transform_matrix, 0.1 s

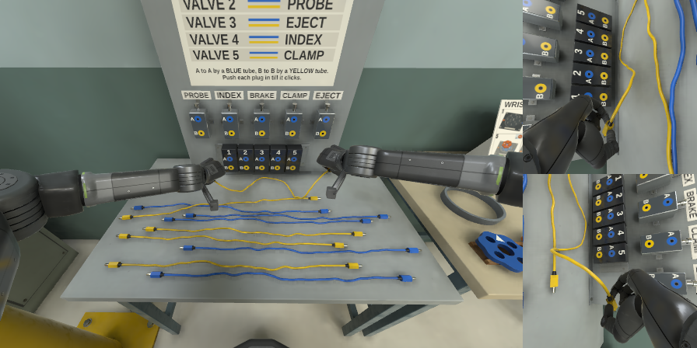R 621 -248 131, 43 -44 -78, 75 66 4, 3, tips 18 34 106, 18 59 108, 6 45 62, -10 43 55, -22 42 51. L 639 194 68, 47 42 -77, -71 70 -6, 3, tips 18 -34 105, 19 -59 107, 6 -46 62, -10 -43 55, -22 -42 51. Base. Head 0 38. Camera 113 0 560, 75 0 -66, 0 -100 0
right matrix: -0.495 0.753 0.433 0.621 0.610 0.656 -0.444 -0.248 -0.619 0.045 -0.784 0.131; gripper: 0.003; thumb: 0.018 0.034 0.106; index: 0.018 0.059 0.108; middle: 0.006 0.045 0.062; ring: -0.010 0.043 0.055; little: -0.022 0.042 0.051
left matrix: -0.517 -0.712 0.475 0.639 -0.578 0.700 0.419 0.194 -0.631 -0.058 -0.774 0.068; gripper: 0.003; thumb: 0.018 -0.034 0.105; index: 0.019 -0.059 0.107; middle: 0.006 -0.046 0.062; ring: -0.010 -0.043 0.055; little: -0.022 -0.042 0.051
base: 0.000 0.000 0.000
head: 0.001 0.656

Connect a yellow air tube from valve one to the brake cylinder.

right matrix: -0.596 0.624 0.506 0.618 0.537 0.778 -0.327 -0.197 -0.597 0.077 -0.798 0.151; gripper: 0.000; thumb: 0.018 0.043 0.102; index: 0.020 0.049 0.103; middle: 0.006 0.045 0.063; ring: -0.010 0.042 0.055; little: -0.021 0.042 0.051
left matrix: -0.606 -0.586 0.539 0.631 -0.507 0.806 0.306 0.181 -0.613 -0.088 -0.785 0.073; gripper: 0.000; thumb: 0.018 -0.042 0.102; index: 0.020 -0.050 0.102; middle: 0.006 -0.046 0.061
